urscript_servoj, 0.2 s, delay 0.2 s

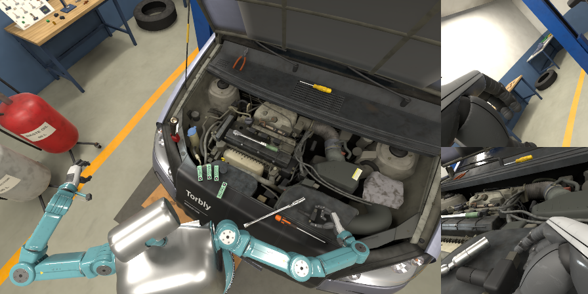R joints 123 131 -102 44 141 -92 -31, 119 -688 898, 49 67 -56, 81 -59 -1, 53, tips 15 1 124, 15 93 125, 6 44 74. L joints -24 90 69 133 65 -65 48, 500 360 1120, 50 0 -87, -87 0 -50, 46, tips 15 -16 124, 21 -77 125, 4 -77 125. Torso joints 204. Base. Camera 4 -256 2006, 48 -3 -88, -19 -98 -7
servoj([2.1517, 2.2856, -1.7775, 0.7730, 2.4572, -1.6138, -0.5336]) # right
rq_move(115) # right
set_thumb([0.015, 0.001, 0.124]) # right
set_index([0.015, 0.093, 0.125]) # right
set_middle([0.006, 0.044, 0.074]) # right
servoj([-0.4162, 1.5665, 1.2089, 2.3169, 1.1344, -1.1407, 0.8405]) # left
rq_move(133) # left
set_thumb([0.015, -0.016, 0.124]) # left
set_index([0.021, -0.077, 0.125]) # left
set_middle([0.004, -0.077, 0.125]) # left
set_torso([0.204])
set_base([0.000, 0.000, 0.0000])

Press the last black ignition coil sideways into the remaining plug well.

servoj([2.1521, 2.2837, -1.7777, 0.7706, 2.4566, -1.6140, -0.5347]) # right
rq_move(136) # right
set_thumb([0.015, 0.006, 0.124]) # right
set_index([0.015, 0.088, 0.125]) # right
set_middle([0.006, 0.044, 0.075]) # right
set_index([0.021, -0.078, 0.125]) # left
